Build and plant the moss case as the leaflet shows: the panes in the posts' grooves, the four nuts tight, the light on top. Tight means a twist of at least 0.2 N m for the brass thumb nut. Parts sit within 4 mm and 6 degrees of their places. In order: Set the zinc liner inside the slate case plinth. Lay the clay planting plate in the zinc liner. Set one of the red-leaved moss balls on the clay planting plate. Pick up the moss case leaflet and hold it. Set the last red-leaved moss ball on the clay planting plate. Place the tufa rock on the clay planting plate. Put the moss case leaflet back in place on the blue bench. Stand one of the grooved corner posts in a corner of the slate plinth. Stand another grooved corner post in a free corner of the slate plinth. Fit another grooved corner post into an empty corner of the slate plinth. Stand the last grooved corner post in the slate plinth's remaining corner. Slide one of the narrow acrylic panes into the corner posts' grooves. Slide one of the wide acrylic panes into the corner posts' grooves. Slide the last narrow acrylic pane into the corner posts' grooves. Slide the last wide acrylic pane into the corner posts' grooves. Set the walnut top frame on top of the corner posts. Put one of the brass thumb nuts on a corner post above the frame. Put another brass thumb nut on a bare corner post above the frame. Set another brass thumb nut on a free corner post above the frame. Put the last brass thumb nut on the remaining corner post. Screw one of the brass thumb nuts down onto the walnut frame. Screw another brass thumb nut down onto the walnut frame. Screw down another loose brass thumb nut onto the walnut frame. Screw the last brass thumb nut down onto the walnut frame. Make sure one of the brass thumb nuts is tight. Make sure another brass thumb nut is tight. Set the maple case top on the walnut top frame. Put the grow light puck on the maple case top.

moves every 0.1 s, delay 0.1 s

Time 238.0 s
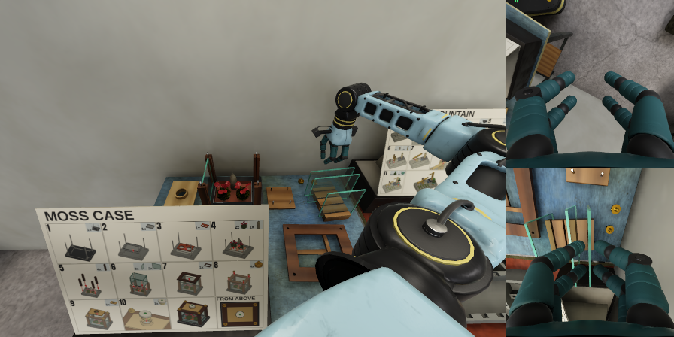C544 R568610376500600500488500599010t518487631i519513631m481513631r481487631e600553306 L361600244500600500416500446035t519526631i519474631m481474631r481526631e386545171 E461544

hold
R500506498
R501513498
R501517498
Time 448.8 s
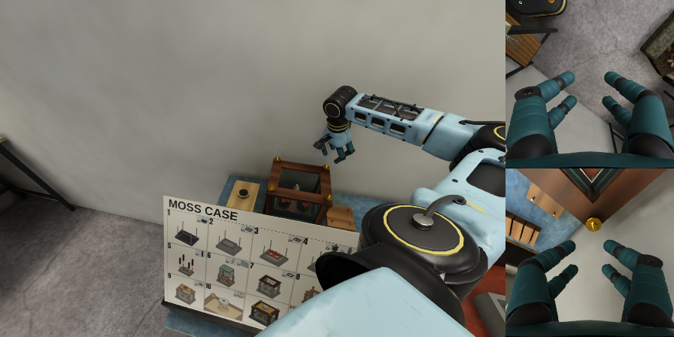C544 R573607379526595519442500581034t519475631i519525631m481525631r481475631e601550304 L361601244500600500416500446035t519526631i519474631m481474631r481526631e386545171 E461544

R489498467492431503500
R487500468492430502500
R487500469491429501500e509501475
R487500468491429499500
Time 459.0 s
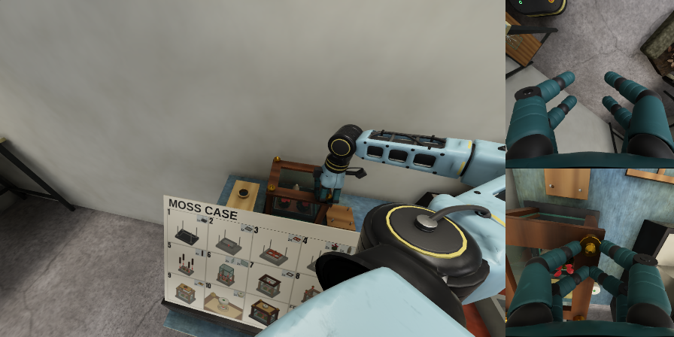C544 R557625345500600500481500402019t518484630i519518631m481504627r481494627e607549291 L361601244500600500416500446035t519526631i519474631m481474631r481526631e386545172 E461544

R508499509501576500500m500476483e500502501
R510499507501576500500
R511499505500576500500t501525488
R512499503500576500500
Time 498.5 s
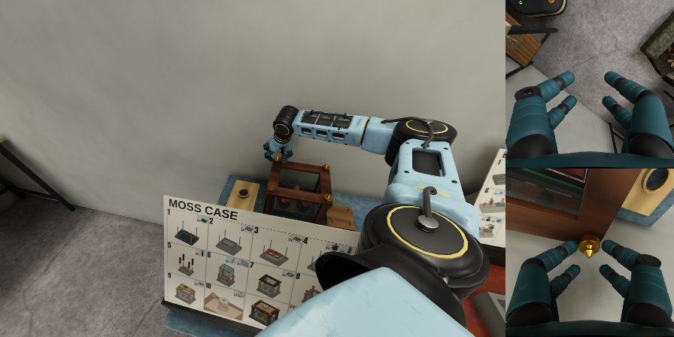C544 R523623395495592538401502483029t518477631i519523631m481521630r481478631e583558324 L361601244500600500416500446035t519526631i519474631m481474631r481526631e386545171 E461544

R495499496498429497500
R496500494497428498500
R497499493496430500500
R498499494497448501500
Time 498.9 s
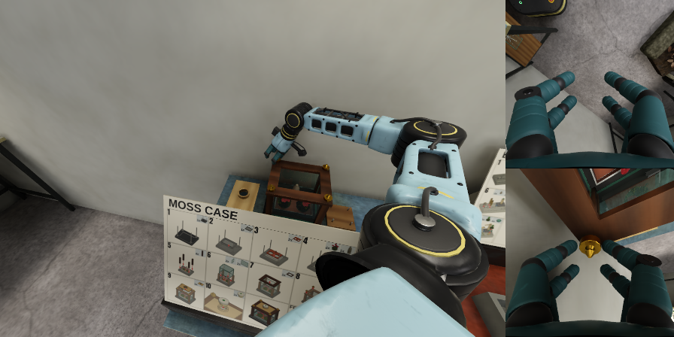C544 R521623394473594522443503418030t519477631i519523631m481522631r481477631e585558323 L361601244500600500416500446035t519526631i519474631m481474631r481526631e386545171 E461544

Re491499507
hold
hold
hold
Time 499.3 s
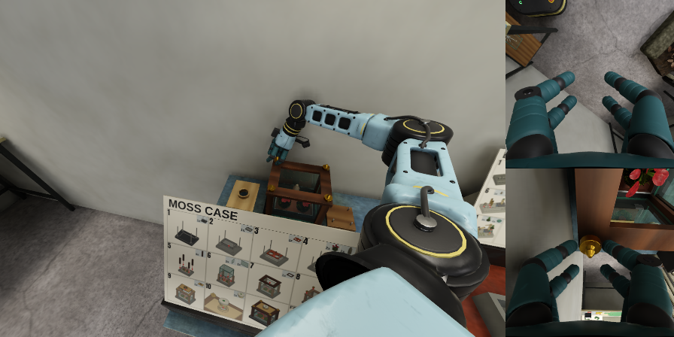C544 R520623392466594506484500401030t519477631i519523631m481522631r481477631e582558325 L361601244500600500416500446035t519526631i519474631m481474631r481526631e387545171 E461544

hold
hold
R500499500500502500500t500506500i500495500m500495500r500505500
R500499500500504500500
R500499500500508500500t500506500i500495500m500495500r500505500
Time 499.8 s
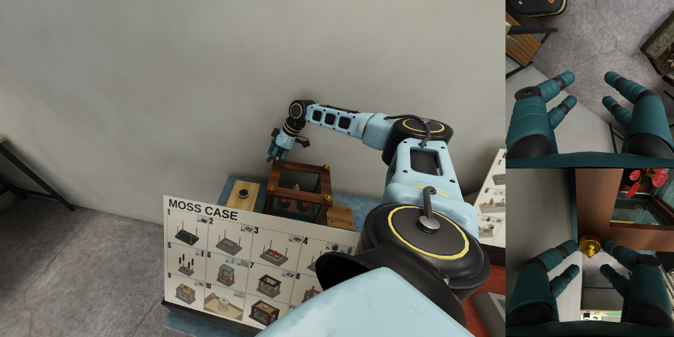C544 R520623392466594506484500401028t519479631i519522631m481521631r481478631e581558325 L361601244500600500416500446035t519526631i519474631m481474631r481526631e386545171 E461544

R501499500500513500500t500501500i500499500m500495500r500505500
R501499501500521500500m500495500r500505500
R501499502500530500500t500511496i500485495m500487495r500513495
R503499503500543500500t500521490i500471486m500475486r500525486
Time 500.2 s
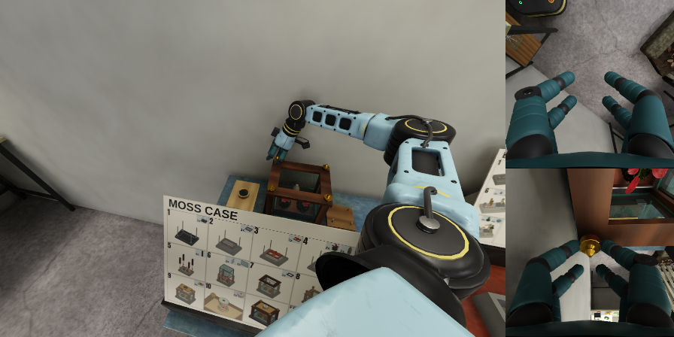C544 R520623392467594510472500404023t519481632i519520632m481515631r481484631e582558325 L361601244500600500416500446035t519526631i519474631m481474631r481526631e386545171 E461544

R504499504500554501500t500528485i500461476m500468478r500532478
R505499503500561501500t500526486i500462477m500476483r500524483
R506498503500565501500t500525487m500477484
R507498502500566501500m500477485r500523485
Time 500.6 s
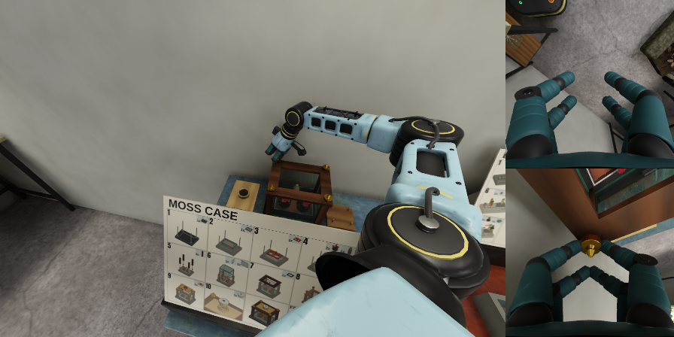C544 R522623394477594525427500432018t519484630i519519631m481505626r481495626e584558323 L361601244500600500416500446035t519526631i519474631m481474631r481526631e386545171 E461544

R507498501501567501500
R507498499501567500500
R507498498501567500500e476500516
R507499497500567500500e471501517
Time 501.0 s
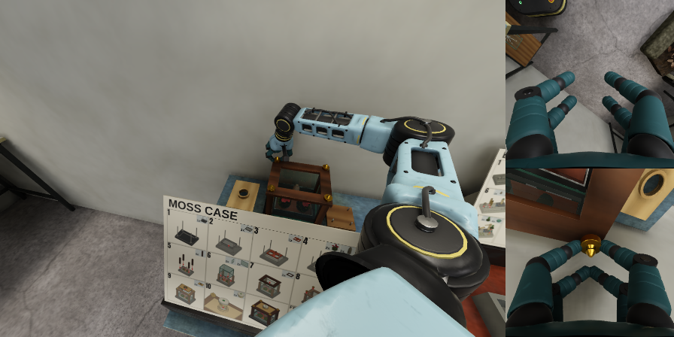C544 R524623395499594534400500499018t519484630i519519631m481505626r481495626e581558326 L361601244500600500416500446035t519526631i519474631m481474631r481526631e386545171 E461544

R506498496500567501500
R506498495500567500500
R505499494500567500500
R504499494500568500500
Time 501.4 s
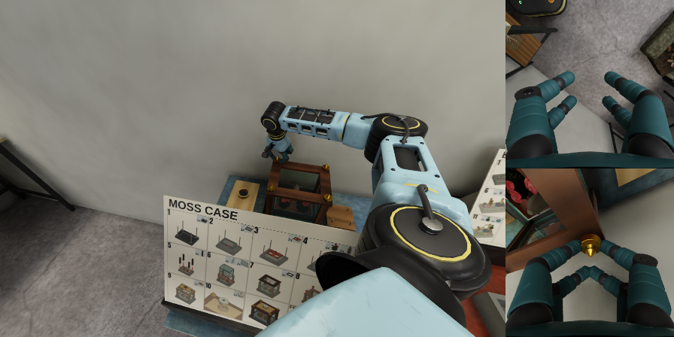C544 R527623394522594525426500567018t519484630i519519631m481505626r481495627e572559331 L361601244500600500416500446035t519526631i519474631m481474631r481526631e386545171 E461544

R503499493500568500500
R501499493500567500500e467502510
R500499493500564500500e470503508
R499498495500546500500e479500505
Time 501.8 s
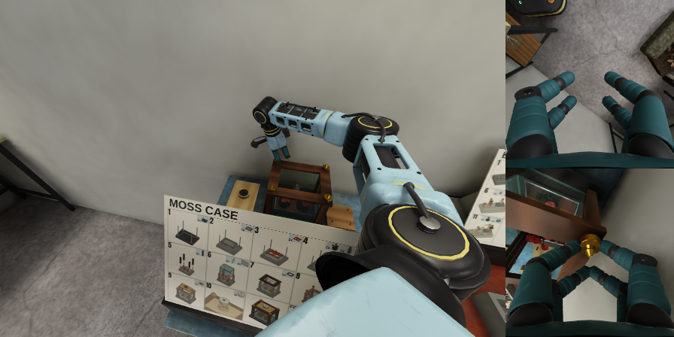C544 R529623392534594503492500600018t519484630i519518631m481505626r481495627e562561335 L361601244500600500416500446035t519526631i519474631m481474631r481526631e387545171 E461544

R500498498501527500500e489501502
hold
hold
R501499501500501501500
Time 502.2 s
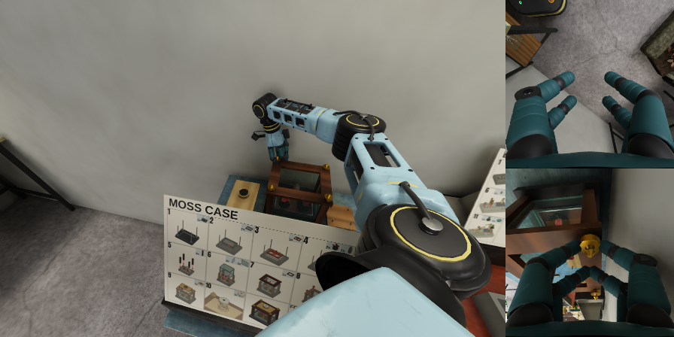C544 R528623390533594490531499595018t519483631i519518631m481505626r481495627e558561336 L361600244500600500416500446035t519526631i519474631m481474631r481526631e387545171 E461544

hold
hold
hold
R501498501501494500500t500514495i500479491m500488493r500512493
R501498502502485500500t500499500i500501500m500501500r500501500
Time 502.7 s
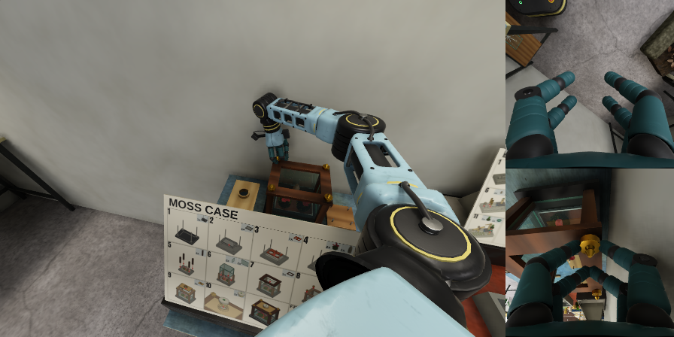C544 R528623390533594489532500595018t519483631i519518631m481505626r481495627e558561336 L361600244500600500416500446035t519526631i519474631m481474631r481526631e387545171 E461544

R501498504503466499500t500498500i500502500m500502500r500498500
R501499505503449498500t500497500i500504500m500504500r500496500
R501499506502436497500t500497500i500505500m500503500r500496500
R500499505501430497500i500502500
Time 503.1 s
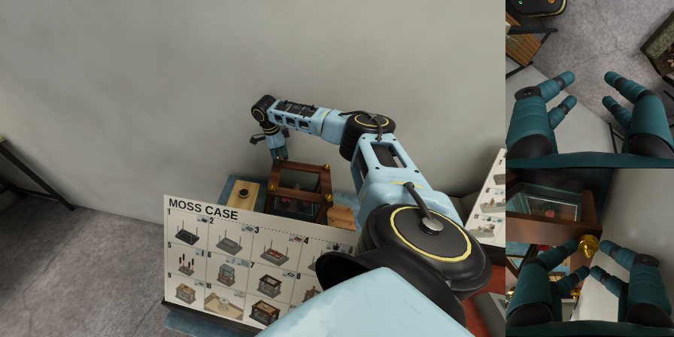C544 R528622392535593506494496600026t519478631i519521631m481508627r481492627e562560335 L361600244500600500416500446035t519526631i519474631m481474631r481526631e387545171 E461544

R498499505501429496500t500499499
R496499504500429496500t500501499m500506501r500495501e532493486
R494499503500430496500t500501500m500509503r500492503e529492486
R493499502500430496500i500501500m500510503r500491503
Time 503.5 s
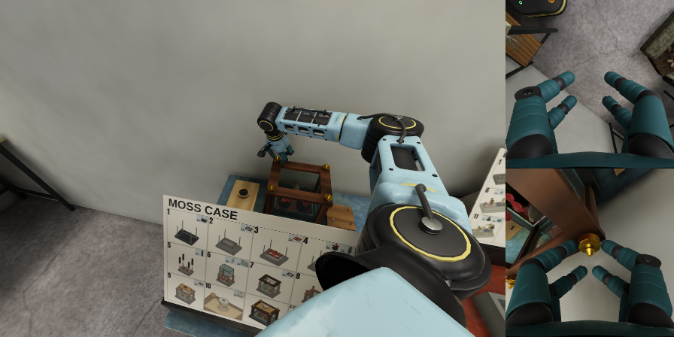C544 R527622394523592531424497565028t519478630i519522631m481512628r481488628e572559331 L361600244500600500416500446035t519526631i519474631m481474631r481526631e386545171 E461544

R493500501500430496500t500500501m500508503r500492503
R493500499499430496500
R493499498499430496500m500503501r500496501
R493499497499430496500
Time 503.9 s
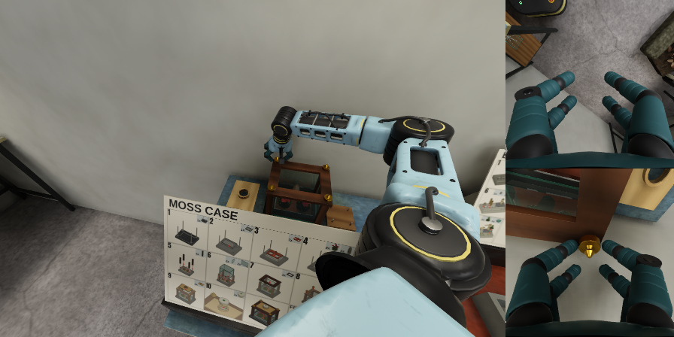C544 R524623395498592539400502492029t519478631i519523631m481521631r481479631e582558325 L361601244500600500416500446035t519526631i519474631m481474631r481526631e386545171 E461544

R494499496498430497500t499499500
R495500495498429497500m500501500
R496499495497428499500
R498499494496430500500
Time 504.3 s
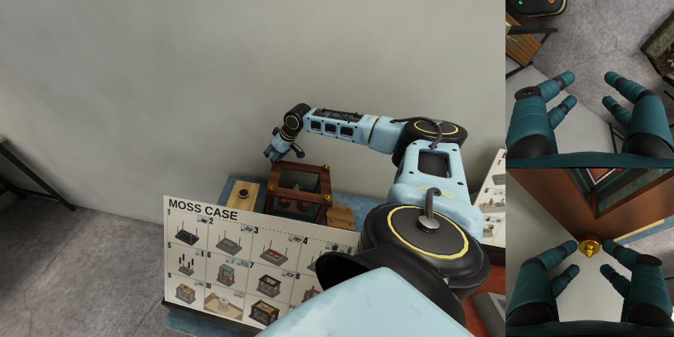C544 R521623394475594525435503424030t518477631i519523631m481522631r481478631e585557323 L361601244500600500416500446035t519526631i519474631m481474631r481526631e386545171 E461544

R498499495497449501500
R499499496499471501500
R499499497500488501500
hold
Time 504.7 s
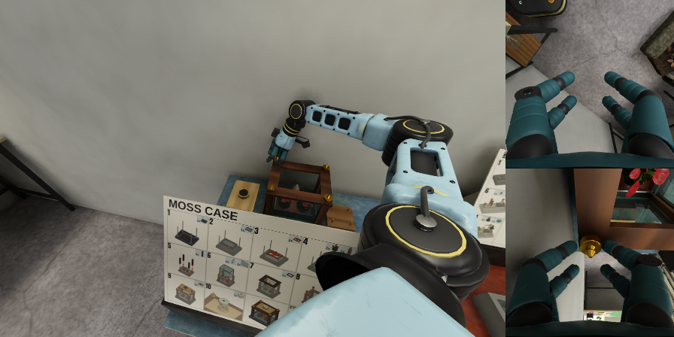C544 R520623392466594506483500401030t518477631i519523631m481523631r481477631e582558325 L361601244500600500416500446035t519526631i519474631m481474631r481526631e387545171 E461544

hold
R501499499
hold
R501499500500501500500t500506500i500490500m500495500r500505500
R500499500500503500500
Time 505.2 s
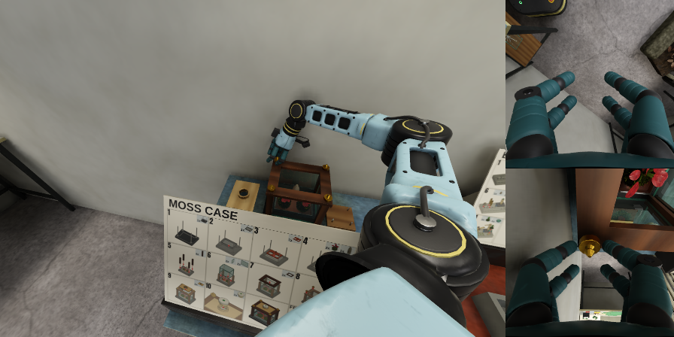C544 R520623392465594505485500401030t518477631i519523631m481523631r481477631e581559326 L361601244500600500416500446035t519526631i519474631m481474631r481526631e386545171 E461544

R500499500500506499500t500506500i500495500m500495500r500505500
R500500500500510500500t500501499i500501499m500495500r500505500
R500500501500517500500m500495500r500505500
R501500502500525500500t500506498i500490497m500494498r500506498
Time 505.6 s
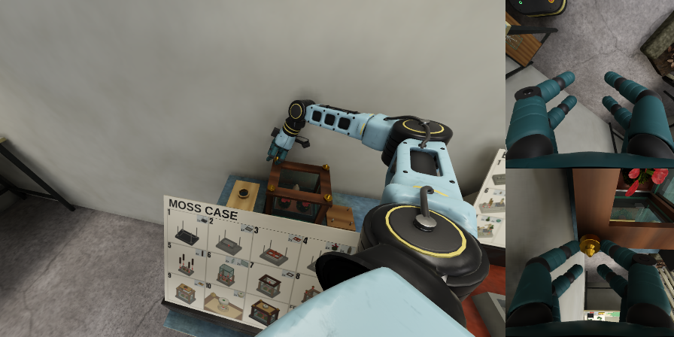C544 R520623392466594507480500402022t518481632i519520632m481517631r481483631e581559326 L361601244500600500416500446035t519526631i519474631m481474631r481526631e386545171 E461544

R502499502500536500500t500516494i500475490m500481491r500519491
R504499503500549500500t501524489i500463481m500470482r500530482
R505499504500558501500t501526487i500460476m500472481r500528481
R506499504500564501500t500526487m500476484r500524484e500497501
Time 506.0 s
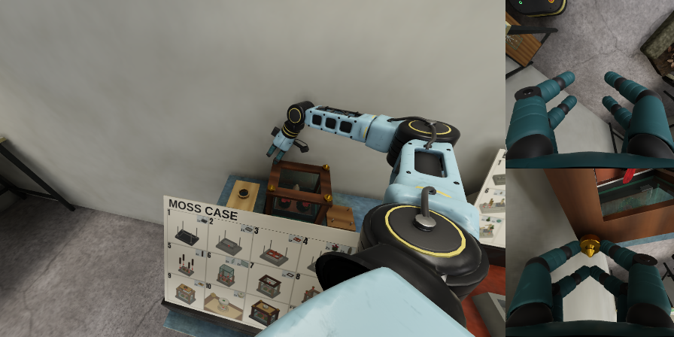C544 R521623393471594518446500416019t518483631i519518631m481505627r481495627e584558324 L361601244500600500416500446035t519526631i519474631m481474631r481526631e386545171 E461544

R507499503501566501500e494497506
R507498501501567501500
R508498500501567501500
R508498499500567501500
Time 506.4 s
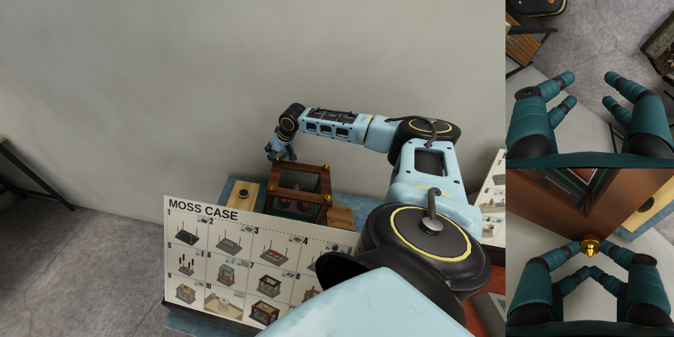C544 R523623395490594533404500472018t518483630i519518631m481505627r481495627e583557325 L361601244500600500416500446035t519526631i519474631m481474631r481526631e386545171 E461544

R508498498500567501500
R507498497500567500500
R507499495500567500500
R506499494501567500500
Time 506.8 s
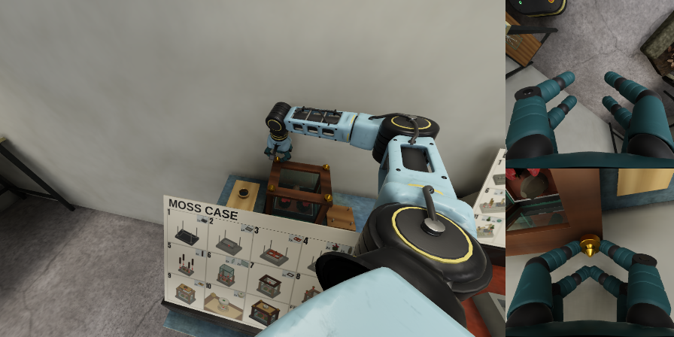C544 R526623395515594530410500545018t518484630i519518631m481505627r481495627e576558329 L361601244500600500416500446035t519526631i519474631m481474631r481526631e387545171 E461544

R505499494501567500500e468502513
R504499493500567500500
R502498493500567500500
R501498493500567501500
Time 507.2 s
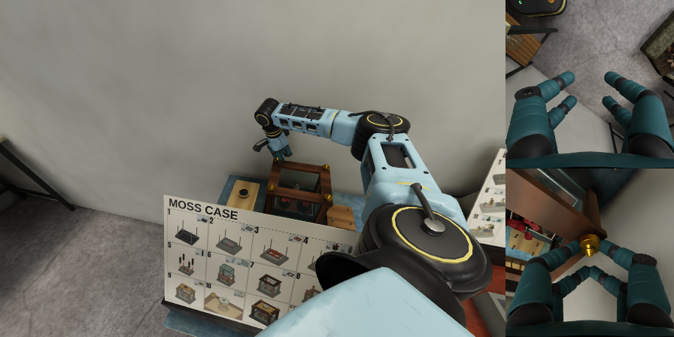C544 R528623393532594512465500594018t518483630i519518631m481505627r481495627e566559334 L361600244500600500416500446035t519526631i519474631m481474631r481526631e387545171 E461544

R500499494501555501500
R500499496501536500500
hold
hold
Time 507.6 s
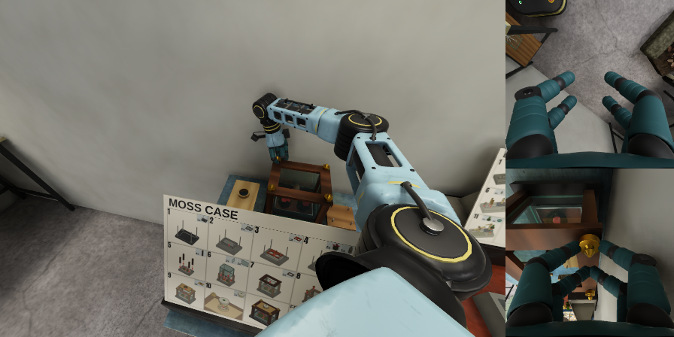C544 R528623390533594491527500596018t518483631i519517631m481505627r481495627e558561336 L361600244500600500416500446035t519526631i519474631m481474631r481526631e387545171 E461544

R500499500500502501500
hold
hold
R501499501501493501500t501520491i500470484m500482489r500518489
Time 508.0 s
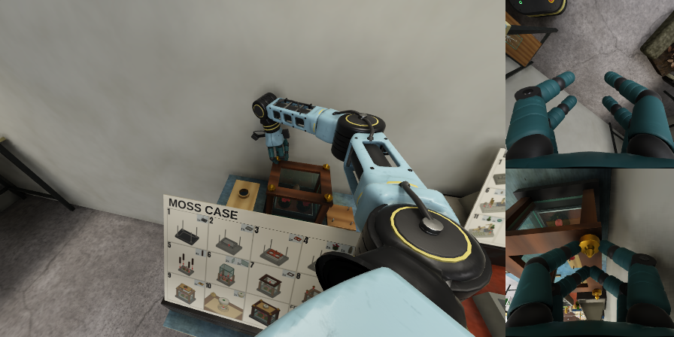C544 R528623390533594489532500595018t518483631i519517631m481505627r481495627e557561336 L361600244500600500416500446035t519526631i519474631m481474631r481526631e387545171 E461544

R502499501502484500500t500507498i500489496m500494497r500507497
R502498503503466499500t500499500i500501500m500501500r500499500
R501499505503449498500t499497500i500503500m500503500r500497500e522494494
R500499506503436498500t500496500i500505500m500504500r500495500e528493492
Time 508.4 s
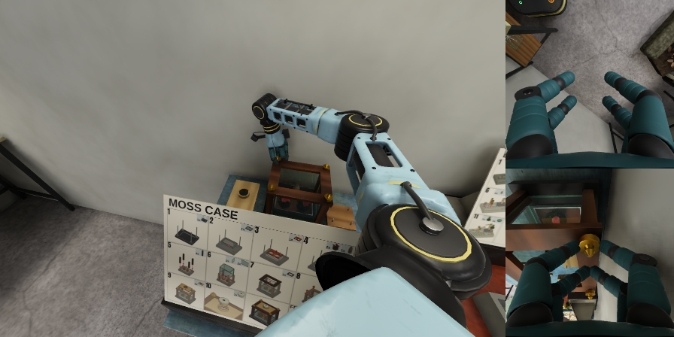C544 R528622390535594496518498598021t518481631i519518631m481506627r481494627e560561335 L361600244500600500416500446035t519526631i519474631m481474631r481526631e387545171 E461544

R499499506502431497500e532491489
R497499505501429496500i500502500
R495499504500429496500m500506501r500495501
R494499503500430496500m500509503r500492503
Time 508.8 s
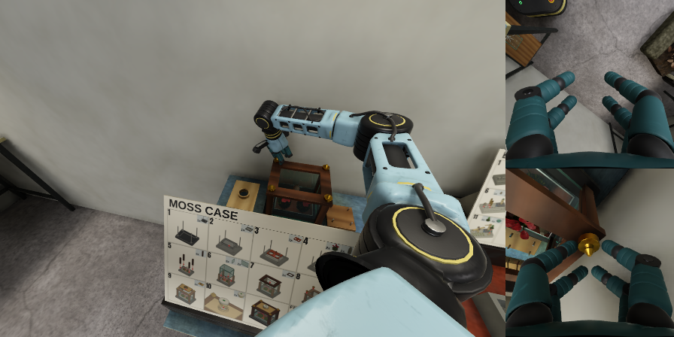C544 R528623393530592523447496585029t518478631i519523631m481510627r481490627e570559332 L361601244500600500416500446035t519526631i519474631m481474631r481526631e387545171 E461544

R494499502500430496500m500509503r500491503
R493499501500430496500m500508502r500492502
R493499500499430496500m500505501
R493499499499430496500m500503501r500496501
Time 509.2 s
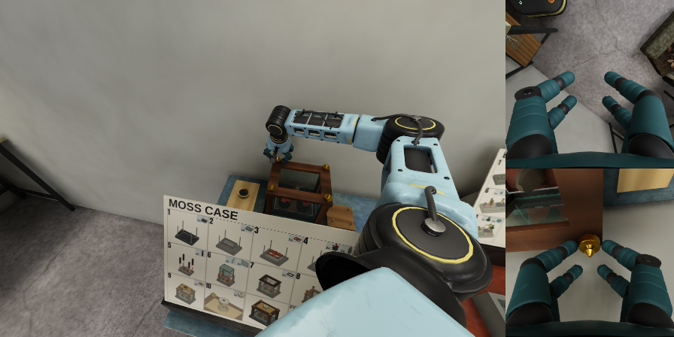C544 R525623395508592539402500522029t518478631i519523631m481519630r481481630e580558327 L361601244500600500416500446035t519526631i519474631m481474631r481526631e387545171 E461544

R493500498499430496500m500502501
R494500496498430497500
R495499495498429497500
R497499494497428498500
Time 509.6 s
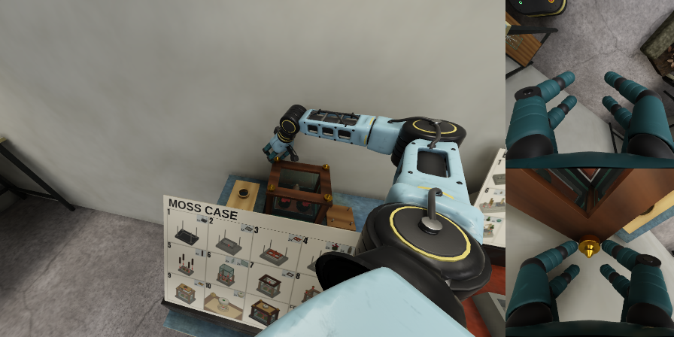C544 R522623394483593533416503446029t518477631i519523631m481522631r481478631e585557323 L361601244500600500416500446035t519526631i519474631m481474631r481526631e386545171 E461544

R498499493496430500500e486500511
R498499495497449501500
R498498497499470501500
R499499498500488501500
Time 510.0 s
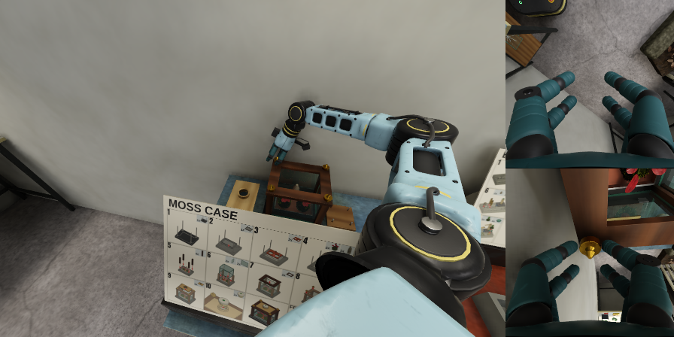C544 R521623392467594509475500403029t518477631i519523631m481523631r481477631e582557325 L361601244500600500416500446035t519526631i519474631m481474631r481526631e386545171 E461544

hold
hold
hold
R501499499
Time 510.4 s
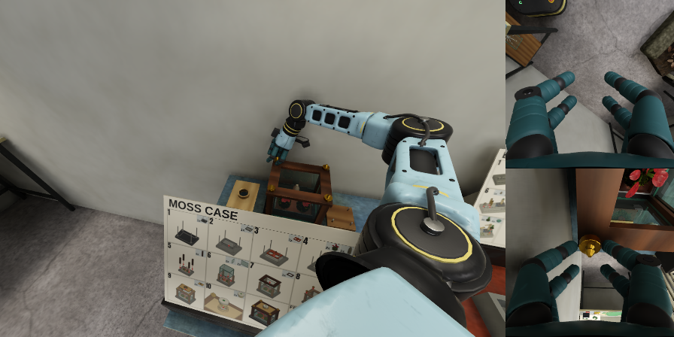C544 R520623392465594505485500401029t518477631i519523631m481523631r481477631e581558326 L361601244500600500416500446035t519526631i519474631m481474631r481526631e386545171 E461544

hold
Rt500505500i500495500m500495500r500505500
R500499499500502500500
R500499499500504500500t500505500i500495500m500495500r500505500
R500500500500508500500t501500500i500500499m500495500r500505500
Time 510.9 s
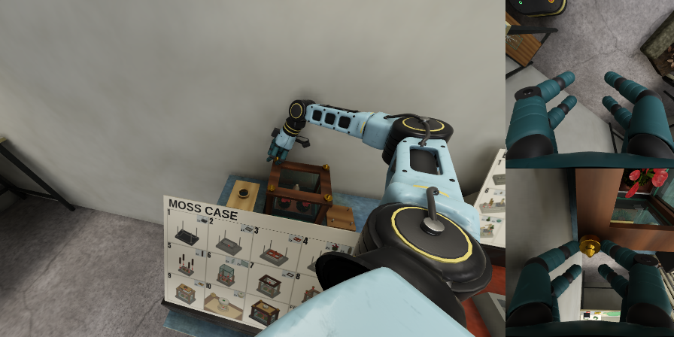C544 R520623392466594506484500401023t518481631i519520631m481519631r481481631e581557326 L361601244500600500416500446035t519526631i519474631m481474631r481526631e386545171 E461544

R500500501500513500500t500499500m500495500r500505500
R501500501500521500500t500505498i500492497m500494498r500506498
R502499502500530500500t500516494i500476491m500481491r500519491
R503499503500543500500t500524489i500464482m500470482r500530482
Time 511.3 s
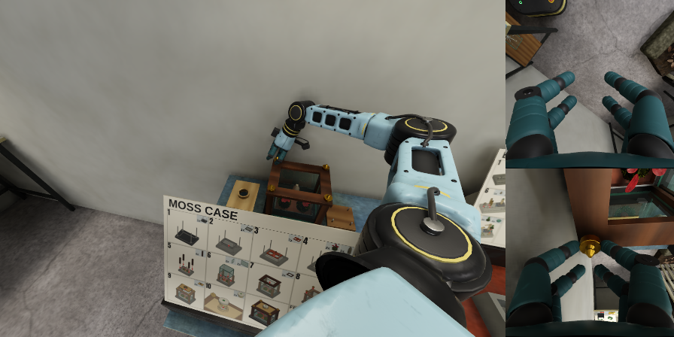C544 R520623393467594511468500405022t518482631i519519631m481512630r481487630e582557325 L361601244500600500416500446035t519526631i519474631m481474631r481526631e386545171 E461544

R504499504500554500500t500526487i500462478m500472481r500528481
R505499504500562500500i500461477
R506498503501565501500m500476484r500524484
R507498502501566501500
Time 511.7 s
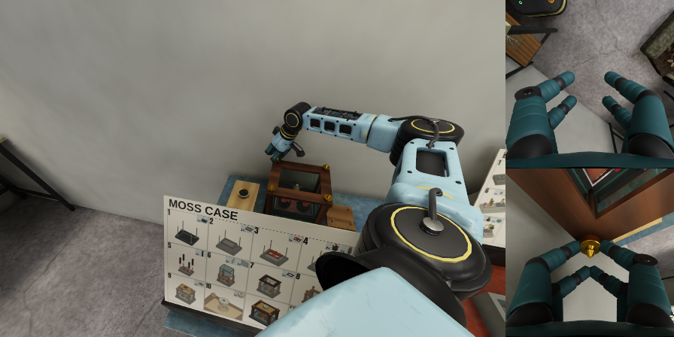C544 R522623394480594527421500439019t518483630i519518631m481505627r481495626e584557324 L361601244500600500416500446035t519526631i519474631m481474631r481526631e387545171 E461544

R507498501501567501500
R507498500501567501500e480501514
R508498499501567501500e475501516
R507498498500567501500e473500516
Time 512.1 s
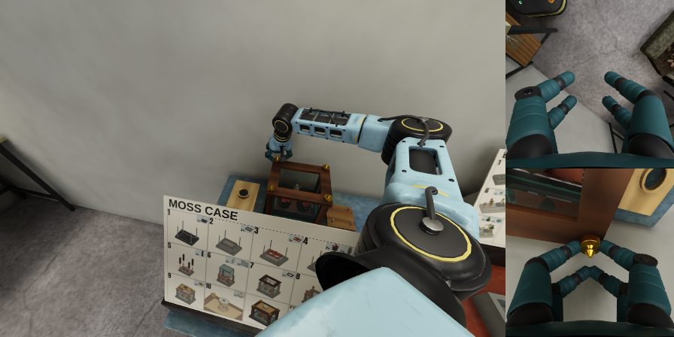C544 R525623395503594534400500509018t518483630i519518631m481505627r481495627e581558326 L361601244500600500416500446035t519526631i519474631m481474631r481526631e386545171 E461544

R507498497500567501500e469501517
R506498495500567500500
R506498494500567500500
R505499493500567500500
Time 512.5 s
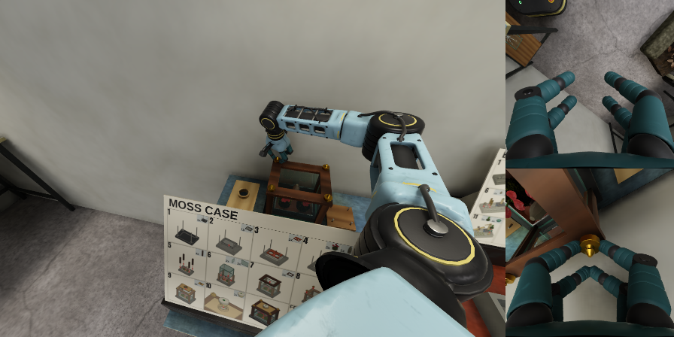C544 R527623394525594523433500574018t519483630i519518631m481505627r481495627e572558331 L361601244500600500416500446035t519526631i519474631m481474631r481526631e387545171 E461544

R503499493500567500500
R502499493500567500500
R500499493500564501500e469503509
R500499495500546501500
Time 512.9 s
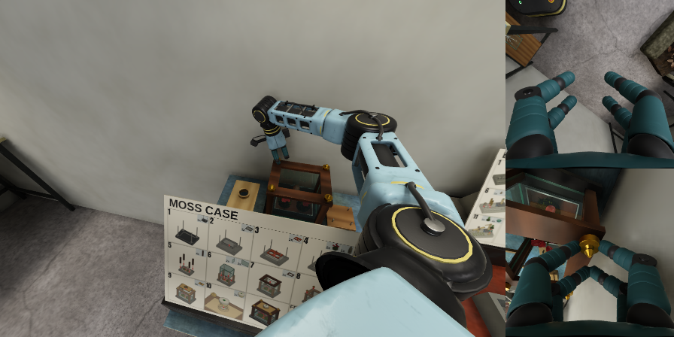C544 R528623391534594500501500600018t519483630i519517631m481505627r481495627e562560335 L361601244500600500416500446035t519526631i519474631m481474631r481526631e387545171 E461544

R500499497500526501500
R501498498500511500500
R501498499
hold
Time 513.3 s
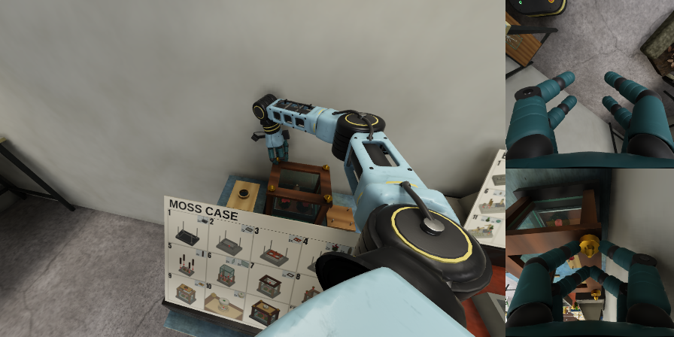C544 R528624390533594489531500595018t518483630i519517631m481505627r481495627e558561336 L361601244500600500416500446035t519526631i519474631m481474631r481526631e387545171 E461544

hold
R501499500501494501500t500514495i500479491m500487493r500513493
R502499501502485500500t500499500i500499500m500499500r500499500
R502499503503466500500t500498500i500502500m500502500r500498500
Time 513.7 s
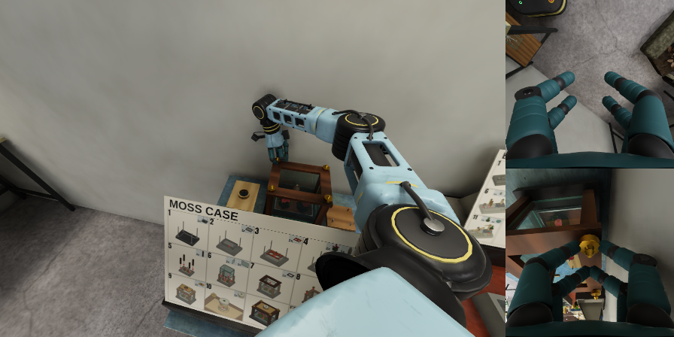C544 R528624390533594490529499596019t518482630i519518631m481505627r481495627e558561336 L361601244500600500416500446035t519526631i519474631m481474631r481526631e387545171 E461544

R501499505503448499500t500496500i500504500m500504500r500496500
R500499506502436498500m500504500
R499499506502431496500
R497499505501430496500
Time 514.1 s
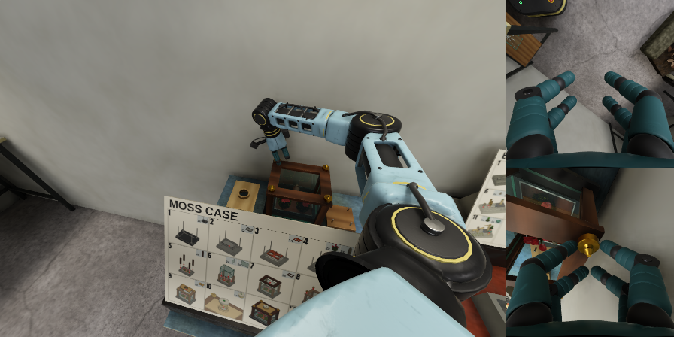C544 R528623392534593513474496597028t519478631i519521631m481509627r481491627e564560334 L361601244500600500416500446035t519526631i519474631m481474631r481526631e387545171 E461544

R495499504501430496500m500506501r500494501
R494499503500430496500m500509502r500491503
R494499502500430496500i500501500m500509503r500490503
R493499501500430496500m500508502r500492502
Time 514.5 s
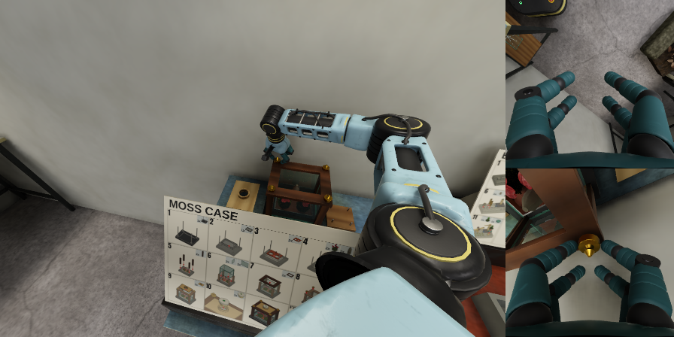C544 R526623395518592535413498549028t519478631i519522631m481516629r481485629e575559329 L361601244500600500416500446035t519526631i519474631m481474631r481526631e387545171 E461544

R493499500499430496500m500505502r500495502
R493500498499430496500r500497501
R493499497499430496500m500502501r500498501
R494499496499429497500
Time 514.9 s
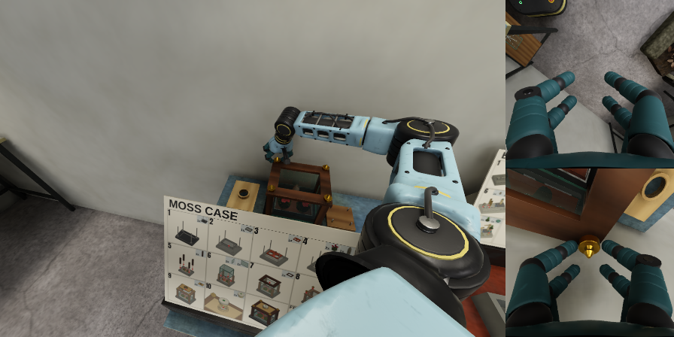C544 R523624395492592538404502473029t519478631i519523631m481522631r481478631e583558324 L361601244500600500416500446035t519526631i519474631m481474631r481526631e386545171 E461544

R495499495498428497500
R497500494497427498500e493500507
R497499494496430500500e484500513
R498498495497449501500
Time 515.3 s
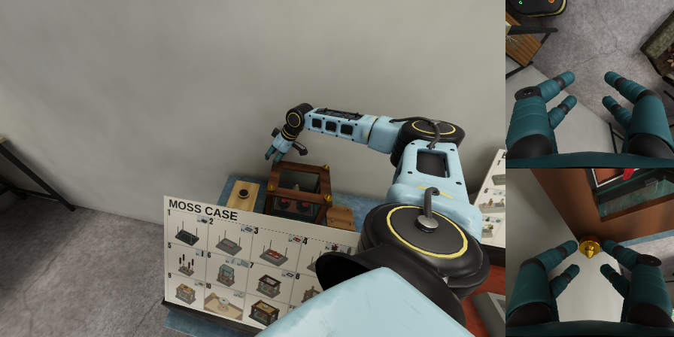C544 R521624393471594519452503412029t519478631i519523631m481522631r481478631e584558323 L361601244500600500416500446035t519526631i519474631m481474631r481526631e386545171 E461544

hold
hold
R501499498500496500500
hold
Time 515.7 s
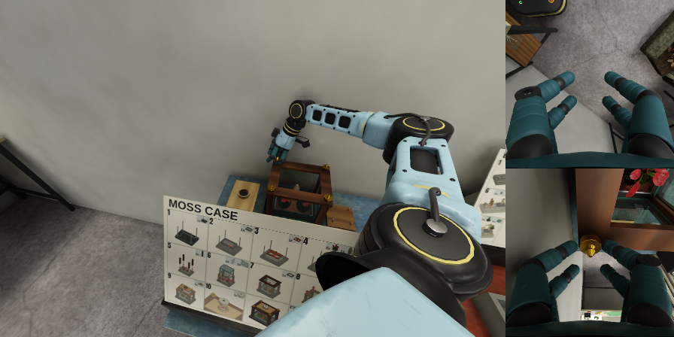C544 R520623392466594506484500401029t519478631i519523631m481522631r481478631e581557325 L361601244500600500416500446035t519526631i519474631m481474631r481526631e387545171 E461544

hold
R500500499
R500500499500502500500t500509501i500495500m500495500r500505500
R500499499500503500500
